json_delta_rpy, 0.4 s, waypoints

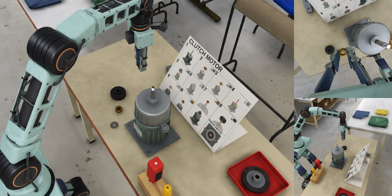R 561 181 304, 0 0 -100, -14 -99 0, 23. Base. Camera 140 -520 1130, 33 52 -79, 84 -54 0

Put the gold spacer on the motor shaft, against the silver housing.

{"arm": {"position": {"x": -16.9, "y": -81.2, "z": 48.2}, "rotation": {"roll": 0.0, "pitch": 0.5, "yaw": 4.9}, "grip": 0.10}}
